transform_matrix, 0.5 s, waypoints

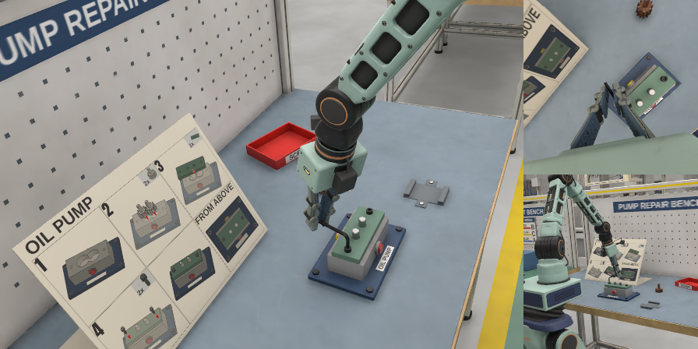R 507 0 109, 25 -11 -96, -52 -85 -4, 12. Base. Camera 194 620 702, 47 -68 -57, -86 -50 -11
matrix: 0.816 -0.521 0.251 0.507 -0.510 -0.853 -0.113 0.000 0.272 -0.036 -0.962 0.109; gripper: 0.012
base: 0.000 0.000 0.000

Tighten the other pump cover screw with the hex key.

matrix: 0.879 -0.401 0.260 0.507 -0.385 -0.916 -0.110 -0.010 0.282 -0.003 -0.959 0.108; gripper: 0.000
base: 0.000 0.000 -0.001
